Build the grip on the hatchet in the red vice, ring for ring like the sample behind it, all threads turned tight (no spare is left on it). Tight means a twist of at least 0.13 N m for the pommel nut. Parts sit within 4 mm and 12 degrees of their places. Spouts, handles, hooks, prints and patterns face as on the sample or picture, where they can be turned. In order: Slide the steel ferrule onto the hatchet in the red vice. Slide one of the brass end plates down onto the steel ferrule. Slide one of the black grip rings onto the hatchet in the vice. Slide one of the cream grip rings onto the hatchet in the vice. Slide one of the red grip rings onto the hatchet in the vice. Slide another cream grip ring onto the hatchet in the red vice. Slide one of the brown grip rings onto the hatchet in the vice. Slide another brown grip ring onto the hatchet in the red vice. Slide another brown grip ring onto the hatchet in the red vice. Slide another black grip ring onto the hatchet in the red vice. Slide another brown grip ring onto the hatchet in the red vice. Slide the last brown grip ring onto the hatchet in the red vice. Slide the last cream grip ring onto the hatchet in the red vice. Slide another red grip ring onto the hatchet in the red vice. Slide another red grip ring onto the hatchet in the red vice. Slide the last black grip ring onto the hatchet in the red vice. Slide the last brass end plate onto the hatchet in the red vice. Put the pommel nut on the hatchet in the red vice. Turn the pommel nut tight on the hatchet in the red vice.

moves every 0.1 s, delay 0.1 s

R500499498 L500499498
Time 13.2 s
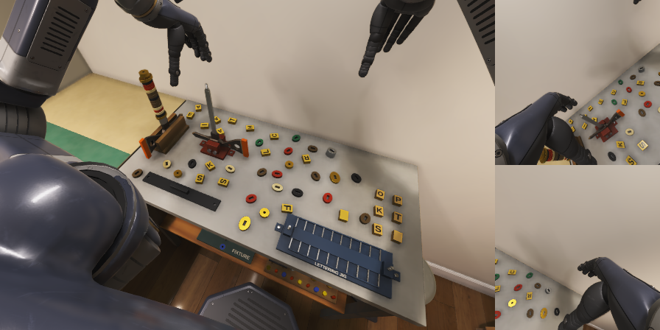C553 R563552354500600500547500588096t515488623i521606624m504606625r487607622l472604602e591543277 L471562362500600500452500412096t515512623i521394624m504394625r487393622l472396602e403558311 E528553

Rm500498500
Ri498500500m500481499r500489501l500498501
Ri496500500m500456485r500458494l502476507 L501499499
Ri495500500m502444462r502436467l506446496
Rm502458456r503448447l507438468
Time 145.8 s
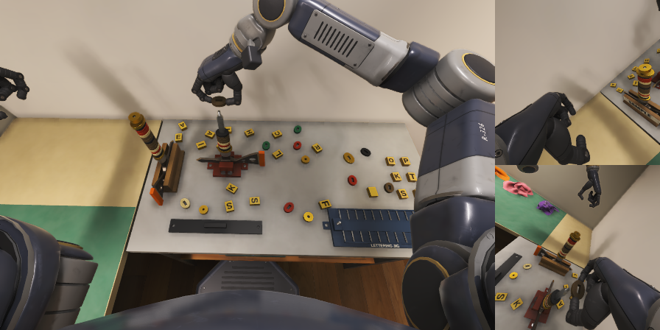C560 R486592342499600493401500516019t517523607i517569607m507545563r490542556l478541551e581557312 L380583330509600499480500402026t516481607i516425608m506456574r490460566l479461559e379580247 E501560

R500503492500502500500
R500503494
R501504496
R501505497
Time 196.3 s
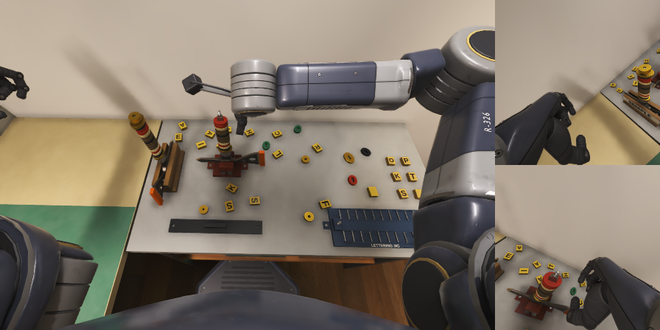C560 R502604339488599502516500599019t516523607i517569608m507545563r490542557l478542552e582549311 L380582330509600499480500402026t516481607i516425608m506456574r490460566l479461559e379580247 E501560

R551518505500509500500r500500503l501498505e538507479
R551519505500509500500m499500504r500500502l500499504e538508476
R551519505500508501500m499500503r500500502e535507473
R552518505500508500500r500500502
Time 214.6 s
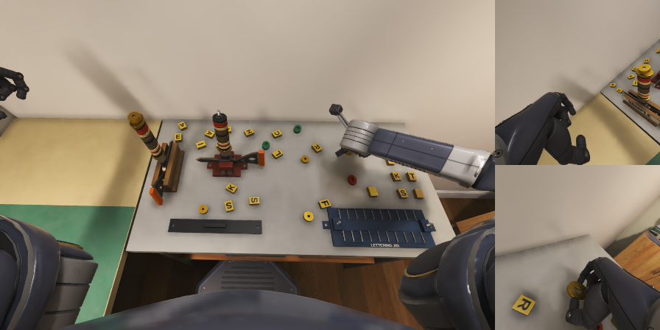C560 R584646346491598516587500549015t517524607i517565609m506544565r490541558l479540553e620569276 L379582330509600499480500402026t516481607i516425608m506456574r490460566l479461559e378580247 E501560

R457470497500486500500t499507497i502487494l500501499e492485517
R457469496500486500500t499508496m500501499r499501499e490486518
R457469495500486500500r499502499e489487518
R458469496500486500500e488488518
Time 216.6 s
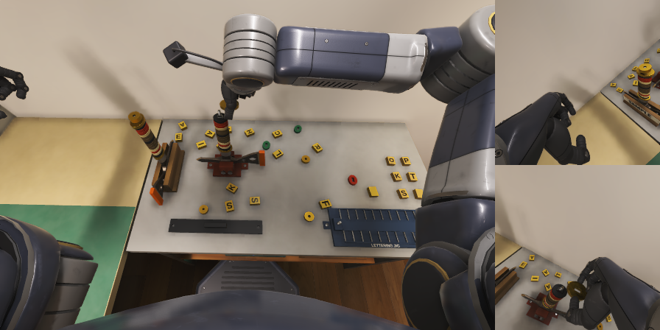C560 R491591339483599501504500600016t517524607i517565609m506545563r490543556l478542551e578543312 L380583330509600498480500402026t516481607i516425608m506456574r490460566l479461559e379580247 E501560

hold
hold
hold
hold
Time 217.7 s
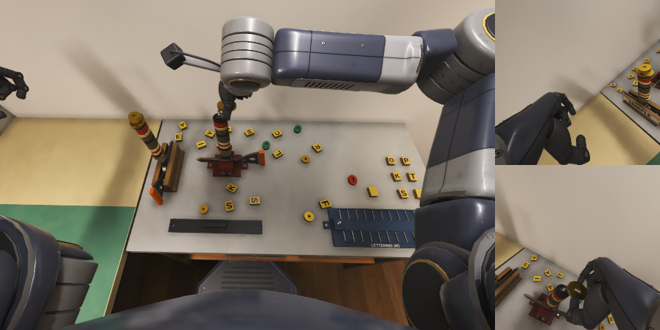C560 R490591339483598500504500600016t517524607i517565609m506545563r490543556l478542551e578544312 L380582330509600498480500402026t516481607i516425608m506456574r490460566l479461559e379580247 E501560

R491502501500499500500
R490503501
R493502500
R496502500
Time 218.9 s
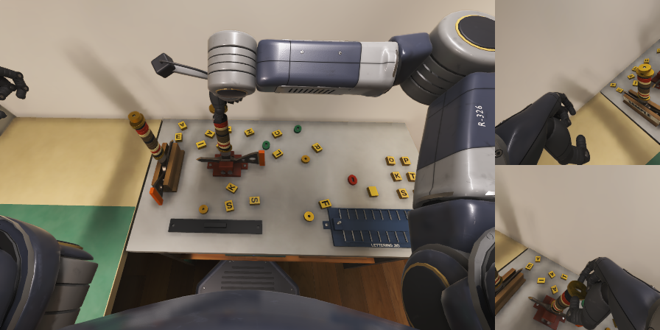C560 R485595340482598501503500600014t517525606i517565608m506545563r490543556l478542551e573545314 L380582330509600499480500402026t516481607i516425608m506456574r490460566l479461559e379580247 E501560

R502516499t500506498i502488495
R502516499
hold
R502498500501500500500
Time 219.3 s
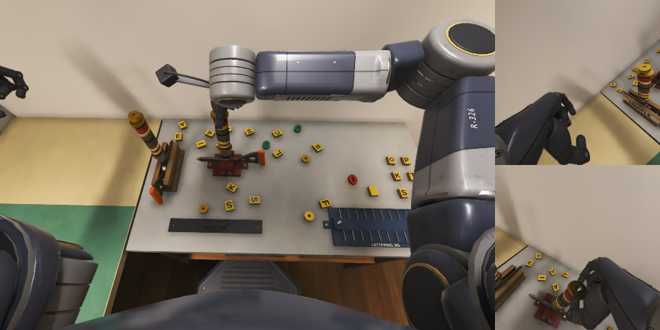C560 R485600340483598500503501600014t517525607i517565608m506545563r490543556l478542551e573548314 L380582330509600498480500402026t516481607i516425608m506456574r490460566l479461559e379579248 E501560

hold
Rt500506498i502491496
R503499500t500502499i501497499
R505499500t500499500i500501500
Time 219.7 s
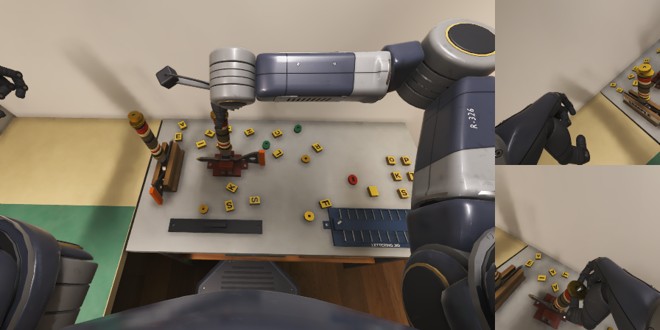C560 R485600340483599500502500600014t518525607i517565608m506545563r490543556l478542551e573548314 L380582330509600499480500402026t516481607i516425608m506456574r490460566l479461559e379579247 E501560

R513498500t499498500i499502500
R522496499500498500500t499496500i499503500
R532494496500493499500t498496500i499504499e536496488
R534493491500487499500t498496499i499507500m500499505r500498504l501498502e542495483
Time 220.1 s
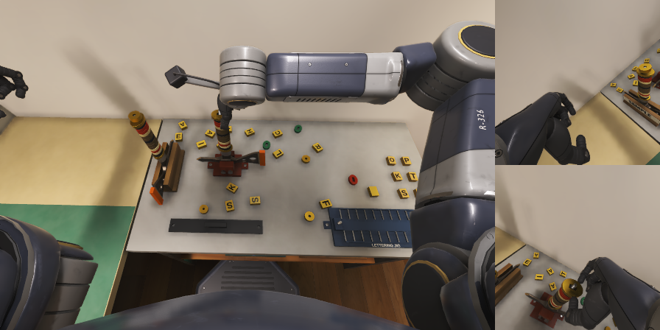C560 R490600340483599501501500600018t518523608i517567608m506545563r490543556l478542551e578548312 L380582330509600498480500402026t516481607i516425608m506456574r490460566l479461559e379579247 E501560

R525502479500484498500t499498499m500498507l501497503
R514515469500483498500m500498508r500498507l501498505
R507522464500482498500m500500506r500500504
R505524463501482498500m500501504r500500503e516511491
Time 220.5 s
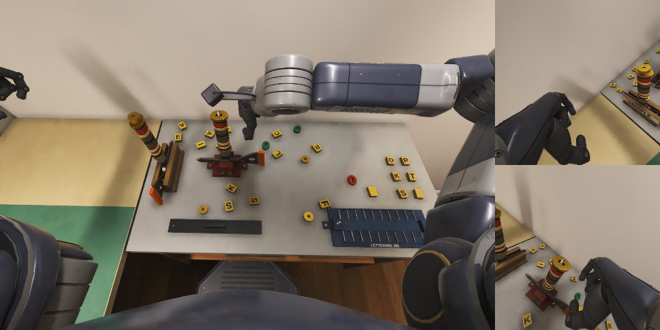C560 R500602332486599497479500598024t516519607i516574608m506543570r490541560l479539554e593549306 L379582330509600499480500402026t516481607i516425608m506456574r490460566l479461559e378580247 E501560

R503525463501482498500r500500502l500500502e510509494
R501525465500482498500m500500502r500500502
R496524468501482498500r500500502l500500502
R491525472501482498500r500500502
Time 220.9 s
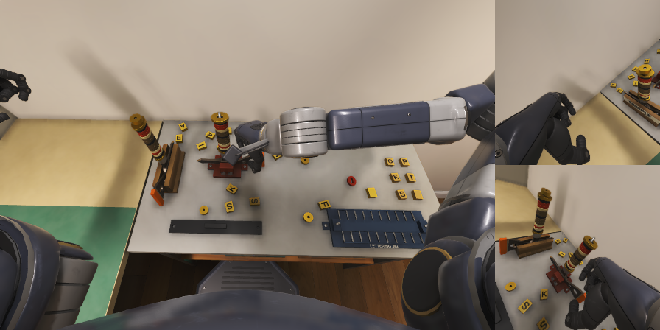C560 R502615316490599495453500588025t517519607i516574608m506544574r490541564l478539557e598556303 L379584330509600498480500402026t516481607i516425608m506456574r490460566l479461559e379581247 E501560

R485524478501482498500l501500502
R480525482501483498500r500499501e481509512
R474525486502483499500
R470524490502482499500
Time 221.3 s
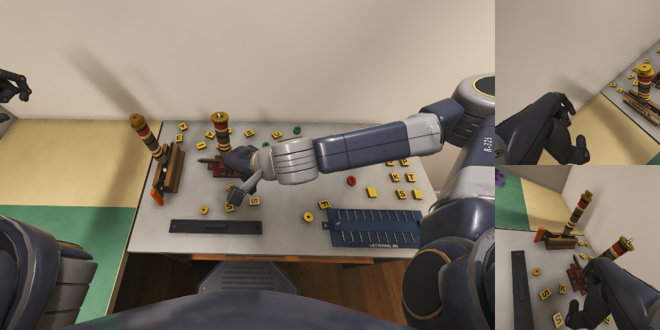C560 R495625306495600495431500572024t517519607i516574608m506543574r490541566l479539560e593561306 L379583330509600499480500402026t516481607i516425608m506456574r490460566l479461559e379580247 E501560

R467523493502482499500
R466525494502483499500e464507513
R467527496502483499500
R471529496502482500500
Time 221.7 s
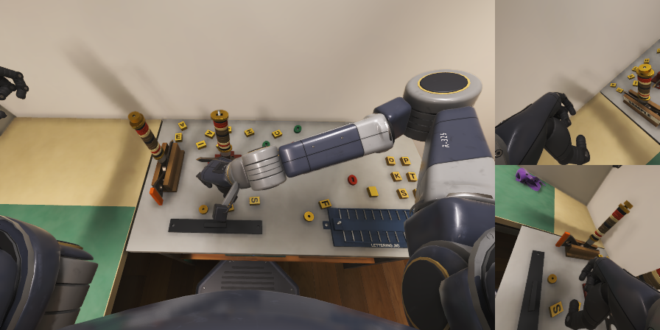C560 R481635303498600497414500551024t517519607i516574608m506543574r490540566l479539560e578564312 L380582330509600499480500402026t516481607i516425608m506456574r490460566l479461559e379580247 E501560

R477530497502483500500
R484530498502484500500
R491524499502488500500e483502502
R497516499501493501500e489500501
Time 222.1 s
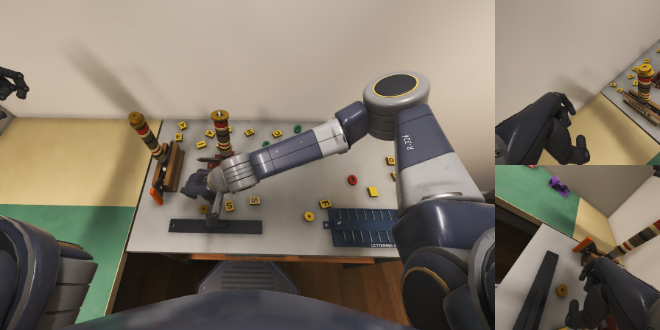C560 R470649302500600499404501526024t517519607i516574608m506543574r490540566l479539560e566568315 L380583330509600498480500402026t516481607i516425608m506456574r490460566l479461559e379580247 E501560

R500508499500497501500e497502500
R501503499500499500500e499501500
R501500499
hold
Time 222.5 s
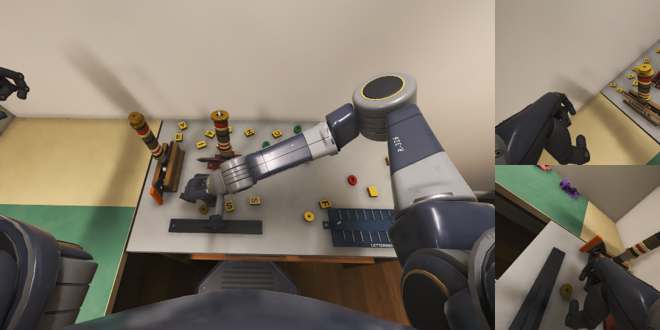C560 R469654302500600500402500519024t517519607i516574608m506543574r490540566l479539560e563568315 L380583330509600498480500402026t516481607i516425608m506456574r490460566l479461559e379580247 E501560

hold
hold
R501504497
R501509495
R501514494
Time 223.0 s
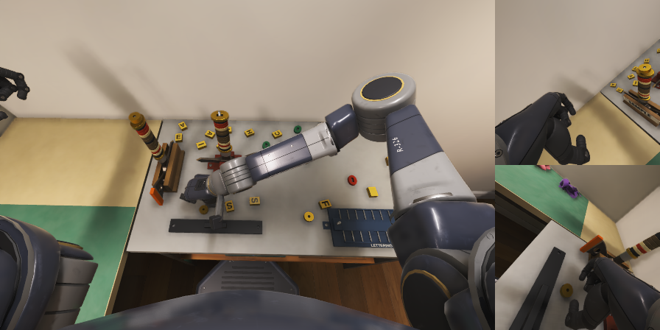C560 R469655301500600500402500520024t517519607i516574608m506543574r490540566l479539560e563569315 L380583330509600498480500402026t516481607i516425608m506456574r490460566l479461559e379580247 E501560

R500517494
R500515496
R501510498
R501505499
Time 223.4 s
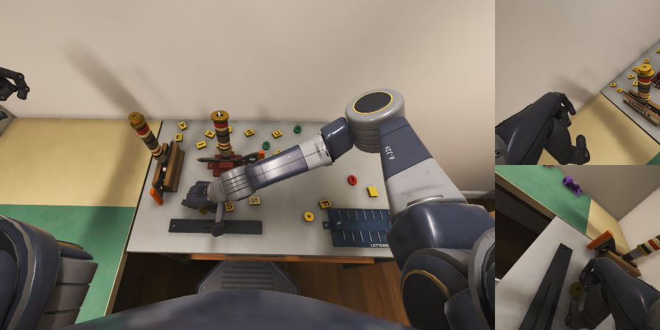C560 R469662300500600500402500520024t517519607i516574608m506543574r490540566l479539560e563576313 L380583330509600498480500402026t516481607i516425608m506456574r490460566l479461559e379580247 E501560

hold
hold
hold
Rt500504500i501494500
hold
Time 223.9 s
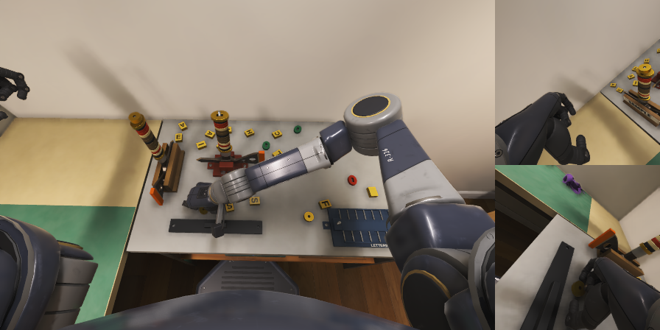C560 R469663300500600500402500520024t517519607i516574608m506543574r490540566l479539560e563577313 L380583330509600498480500402026t516481607i516425608m506456574r490460566l479461559e379580247 E501560

Rt500504500i501494500
Ri500494500
Rt500503500i500495500
Ri501494500
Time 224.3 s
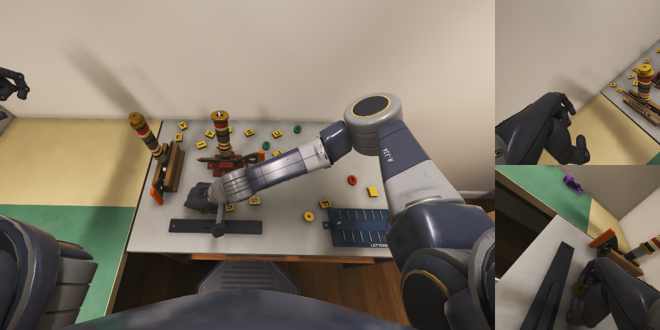C560 R469663300500600500402500520016t517524607i517566608m506543574r490540566l479539560e563577313 L380583330509600498480500402026t516481607i516425608m506456574r490460566l479461559e379580247 E501560

Rt501503500i501494500
Rt500500499i500499499
Rt500502499i500498498m500500499r500500499l500500499
Rt500505498i500496497m500500497r500500497l500500497
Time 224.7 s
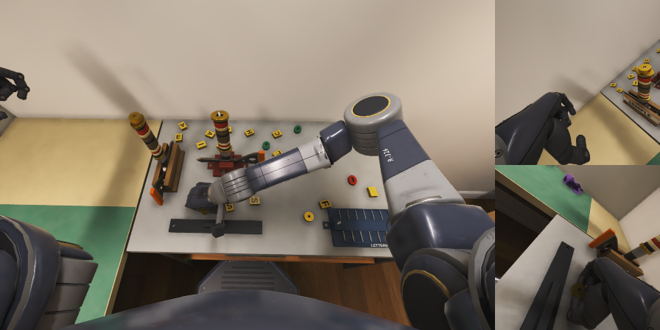C560 R469663300500600500402500520013t517525607i518563608m506543574r490540566l479539560e563577313 L380583330509600499480500402026t516481607i516425608m506456574r490460566l479461559e379580247 E501560

R501497499t500504499i501496498l501500497
R501492499t501504499i501494498m500500497r500500497
R501483499500499500500m500500497r500500497l501501497
R501473500500498500500m500500497e498472507
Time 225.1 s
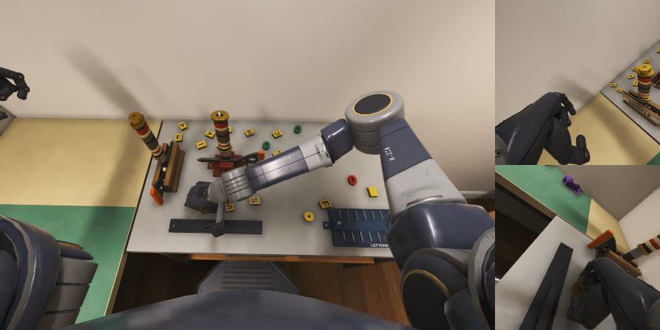C560 R469661300500600500402500519011t517528607i518563608m507543571r490540563l479539557e563576313 L380583330509600498480500402026t516481607i516425608m506456574r490460566l479461559e379580247 E501560

R502464505500496500500t499503498m500500497r500500497e498457508
R505457511500494500500m500500497r500501497l500500498e498443506
R507454517500493500500
R509455520500493500500m500500497r500501497l500500498e511452497
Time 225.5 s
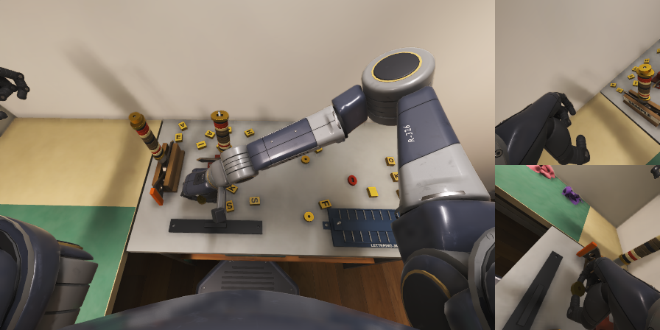C560 R470644303500600500401500512010t517528607i518563608m507543567r490540559l479540554e563559316 L380583330509600498480500402026t516481607i516425608m506456574r490460566l479461559e379580247 E501560

R509455521500494500500e522476494
R509455521499493500500e527492494
R509454520499492500500m500501498r500501499l500501499e524501495
R509454520500492500500e521500495
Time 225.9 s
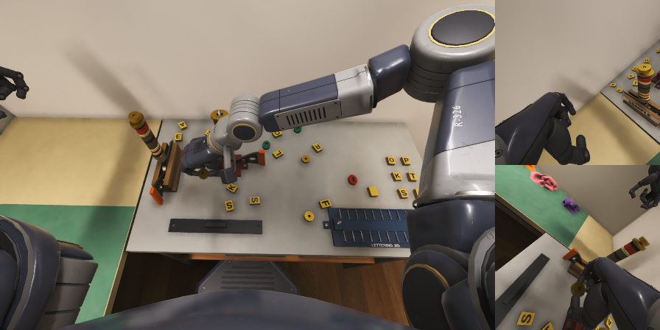C560 R474624313500600500400500502010t517528607i518563609m507543565r490541557l479540552e571544314 L380582330509600498480500402026t516481607i516425608m506456574r490460566l479461559e379580247 E501560

R509455520500492500500e514500496
R509455521500493500500m500501499r499501499l500501499e509498497
R509456522500493500500e505496498
R510457524500492500500e500495499
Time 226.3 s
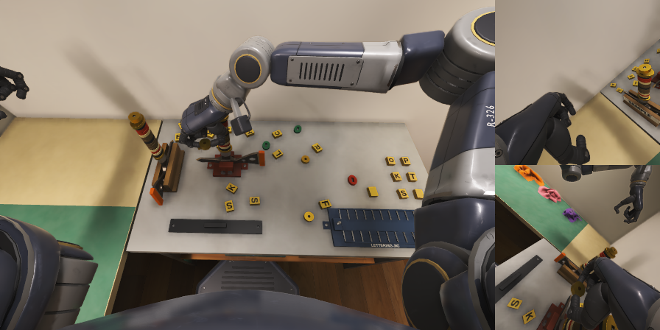C560 R477604323500600500400500491011t517528607i518563609m507545563r490542556l478541551e578543312 L380583330509600499480500402026t516481607i516425608m506456574r490460566l479461559e379580247 E501560

R512464529500492500500
R514477535500492500500
R513489532499494500500
R510497523500496499500e492504503
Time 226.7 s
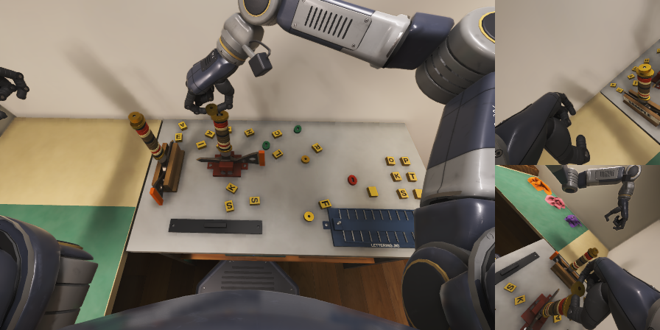C560 R483591337499600500402499479011t517528607i518563609m507545563r490542556l478542551e578544312 L380583330509600499480500402026t516481607i516425608m506456574r490460566l479461559e379580247 E501560

R506501513e494502502
R503501505500499500500e496500501
Re499501500
hold
